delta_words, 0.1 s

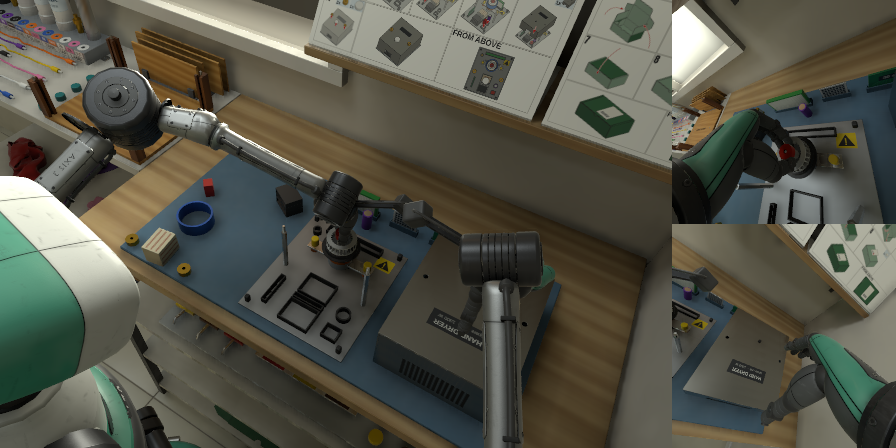R 222 553 367, 1 100 -1, 65 0 76, 96, tips 15 -12 123, 21 106 124, 4 106 125, -13 107 122, -28 104 102. L 39 707 608, 0 100 0, -2 0 -100, 18, tips 15 -29 124, 23 -62 126, 7 -64 125, -10 -40 64, -21 -39 57. Base. Camera 811, 3 75 66, 100 -4 0

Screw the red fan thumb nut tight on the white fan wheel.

R right 0t500500500i500500500r500500500 L left 1 down 3 cw 1 close 15t501489496i499508497m499506497r500500497l501499497 B500500500
